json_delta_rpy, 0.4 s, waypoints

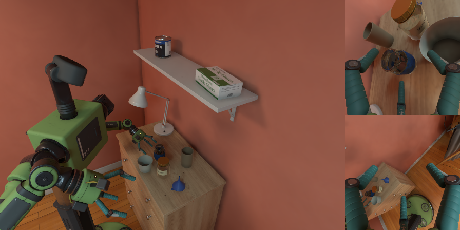R 416 -255 518, 73 34 -60, 42 -91 -1, 102. L 258 398 110, 81 -19 -55, -38 -89 -26, 102. Camera 637 -607 1071, -20 81 -55, 97 25 2

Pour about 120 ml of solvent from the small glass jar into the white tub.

{"right": {"position": {"x": 0.3, "y": -0.1, "z": -0.3}}, "left": {"position": {"x": -0.4, "y": 38.3, "z": 2.3}, "rotation": {"roll": 8.0, "pitch": 0.1, "yaw": -13.7}}}
